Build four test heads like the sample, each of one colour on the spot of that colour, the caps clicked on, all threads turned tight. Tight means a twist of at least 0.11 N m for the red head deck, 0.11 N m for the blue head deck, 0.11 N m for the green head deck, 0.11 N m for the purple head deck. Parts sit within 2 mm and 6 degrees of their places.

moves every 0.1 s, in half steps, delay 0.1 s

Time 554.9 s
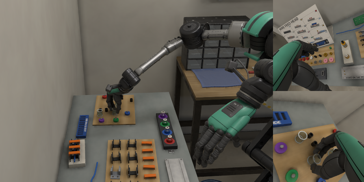C528 R473702582500600500436500577020t515526624i523563625m506560626r490540566l479539560e558620602 L549629412500600500589500546096t515512623i521394624m504394625r487393622l472396602e636633407

R500490500t501510498l501500497
R500472500i499494499m500497499r500500497l501501497
R506450496r500500497l501501497
R515434487t500508498r500500497
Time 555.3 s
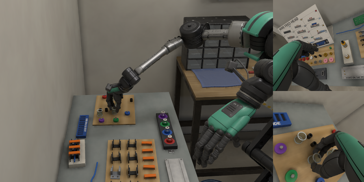C528 R473700582500600500436500577018t515529624i524563626m506561625r491540563l479539557e558620602 L549629412500600500589500546096t515512623i521394624m504394625r487393622l472396602e636633407

R532434468t500509498r500500497l500500498
R555448447t501510498i499493498m500496499r500500497l500500498
R575468430t501511497m500495498l500500498
R584484422t502512497i498492498r499501498l500501498
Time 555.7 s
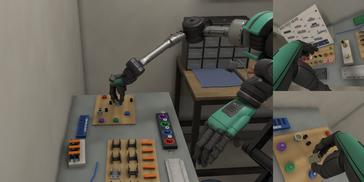C528 R479688576500600500436500577018t514529624i524563626m506561625r491540560l479540554e561615607 L549629412500600500589500546096t515512623i521394624m504394625r487393622l472396602e636633407

R584492420l500501498
R586496420r500501498
R586500418e487498483
R586502418
